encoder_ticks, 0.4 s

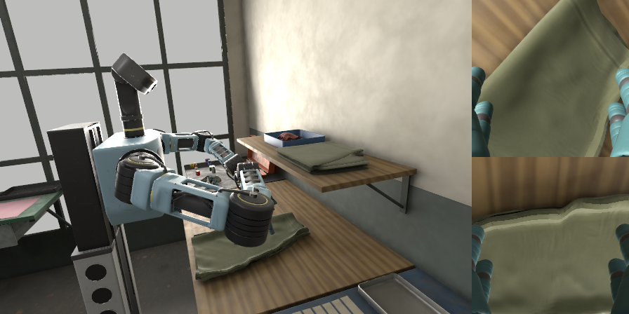R joints 73 40 -85 118 -105 91 72, 385 -101 111, 0 -1 -100, -100 -9 0, 112, tips 19 -67 131, 19 66 131, -19 66 131, -19 -66 131. L joints 82 35 -99 114 -127 79 40, 483 88 108, 43 3 -90, 64 -71 28, 112, tips 19 66 131, 19 -66 131, -19 -66 131, -19 67 131. Torso joints 655. Base. Camera 161 -837 589, 24 94 -25, 96 -27 -8
2876,2502,1077,3387,856,3081,2866,112,19,-67,131,19,66,131,-19,66,131,-19,-66,131,2978,2448,926,3342,597,2947,2498,112,19,66,131,19,-66,131,-19,-66,131,-19,67,131,655,0,0,2048

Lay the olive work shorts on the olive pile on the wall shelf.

2874,2502,1076,3386,854,3079,2866,112,19,-66,131,19,65,131,-19,66,131,-19,-66,131,2975,2473,959,3367,693,3003,2623,112,19,66,131,19,-66,131,-19,-65,131,-19,66,131,656,0,0,2048
